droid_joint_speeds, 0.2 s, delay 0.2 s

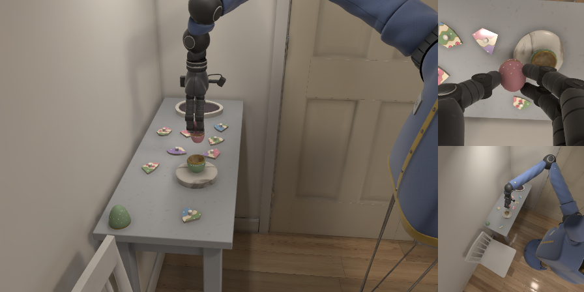R joints 118 32 -117 108 -72 18 65, 743 -148 153, 1 0 -100, -14 99 0, 27, tips 0 -25 176, 15 25 178, -15 25 178. Torso joints 603. Base. Camera 422 901 701, 20 -84 -50, -97 -24 1

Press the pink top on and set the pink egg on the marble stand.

[-0.05, -0.13, 0.09, 0.01, 0.00, -0.02, 0.17, 0.92, 0.000, 0.000, 0.000, 0.000, 0.000, 0.000, 0.000, 0.000, 0.000, 0.002, 0.000, 0.000, 0.00]
